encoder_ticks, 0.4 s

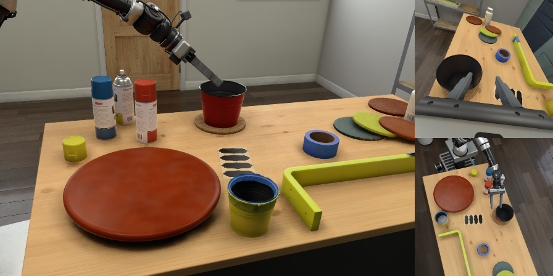R joints -13 30 -6 88 -48 26 -123, 742 8 194, 70 -27 -66, -25 -96 12, 69. Torso joints 199. Camera 195 -1002 574, 41 79 -46, 89 -45 4
1899,2388,1977,3049,1506,2342,652,69,199

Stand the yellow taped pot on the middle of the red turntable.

1899,2320,1842,3219,1398,2205,783,78,199
